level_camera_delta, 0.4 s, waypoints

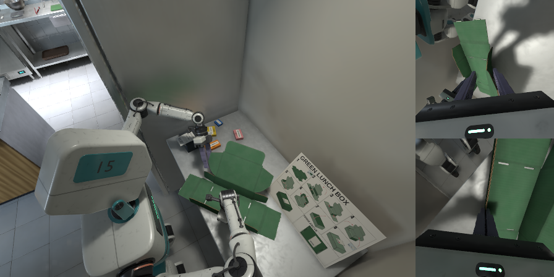R 53 1012 307, 2 100 3, 45 -4 89, 2. L -35 937 566, 17 78 -60, 39 50 77, 50. Base. Camera 1066, -3 78 62, 100 4 0

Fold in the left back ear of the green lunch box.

R499513500500502501498 L460502521500500500479 B500500500
